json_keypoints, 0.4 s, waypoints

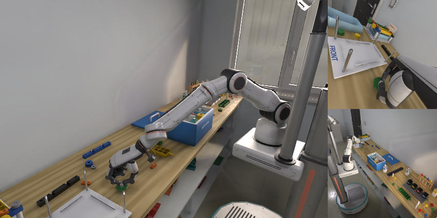R 446 730 28, 5 6 -100, 69 72 8, 0, tips 24 52 154, 26 80 156, 9 63 91, -14 59 82, -31 58 74. Base. Camera -180 1150 666, 63 -70 -35, -74 -67 2
{"arm": {"points": [440.2, 722.9, 147.6, 439.5, 722.4, 27.2, 453.3, 736.8, 28.7], "thumb": [24.4, 52.2, 154.2], "index": [26.2, 80.4, 156.5], "middle": [9.4, 63.1, 91.3], "ring": [-14.1, 58.9, 82.0], "little": [-30.9, 58.5, 74.1]}, "base": [0.0, 0.0, 0.000]}

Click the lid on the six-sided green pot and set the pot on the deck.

{"arm": {"points": [440.4, 721.7, 199.1, 439.4, 721.2, 78.7, 454.7, 734.0, 80.2], "thumb": [25.2, 58.1, 152.0], "index": [27.3, 74.4, 154.5], "middle": [9.4, 63.9, 90.1], "ring": [-14.1, 60.9, 80.0], "little": [-31.0, 59.7, 72.3]}, "base": [0.0, 0.1, 0.000]}
